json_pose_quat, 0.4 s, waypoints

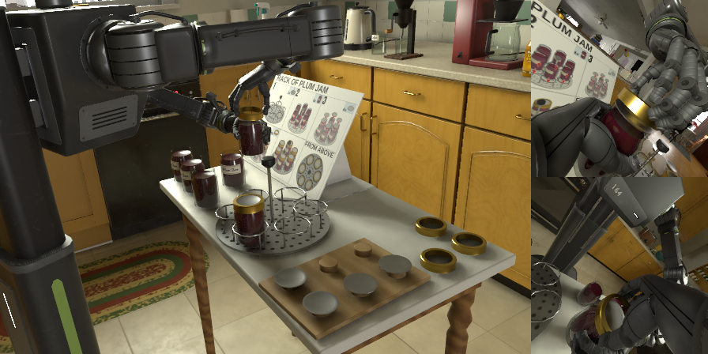R 468 -63 237, 1 16 -99, -77 63 10, 60, tips 13 4 105, 18 76 105, 4 78 105, -11 73 103, -24 73 91. L 462 -66 176, -63 -76 -18, -77 64 -3, 53, tips 13 -4 104, 17 -69 105, 3 -70 105, -11 -73 102, -23 -74 91. Base. Camera -354 -848 532, 68 62 -39, 65 -75 -7
{"right": {"position": [0.468, -0.063, 0.237], "rotation": [0.036, -0.422, 0.903, 0.071], "gripper": 0.060, "thumb": [0.013, 0.004, 0.105], "index": [0.018, 0.076, 0.105], "middle": [0.004, 0.078, 0.105], "ring": [-0.011, 0.073, 0.103], "little": [-0.024, 0.073, 0.091]}, "left": {"position": [0.462, -0.066, 0.176], "rotation": [0.577, 0.316, -0.699, 0.280], "gripper": 0.053, "thumb": [0.013, -0.004, 0.104], "index": [0.017, -0.069, 0.105], "middle": [0.003, -0.070, 0.105], "ring": [-0.011, -0.073, 0.102], "little": [-0.023, -0.074, 0.091]}, "base": [0.000, 0.000, 0.000]}

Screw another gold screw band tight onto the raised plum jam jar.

{"right": {"position": [0.467, -0.057, 0.232], "rotation": [0.018, -0.423, 0.905, 0.030], "gripper": 0.045, "thumb": [0.013, 0.022, 0.104], "index": [0.017, 0.067, 0.106], "middle": [0.003, 0.071, 0.105], "ring": [-0.011, 0.072, 0.103], "little": [-0.024, 0.074, 0.091]}, "left": {"position": [0.462, -0.066, 0.177], "rotation": [0.576, 0.316, -0.700, 0.280], "gripper": 0.039, "thumb": [0.014, -0.048, 0.094], "index": [0.018, -0.045, 0.101], "middle": [0.004, -0.056, 0.101], "ring": [-0.010, -0.065, 0.101], "little": [-0.022, -0.067, 0.092]}}
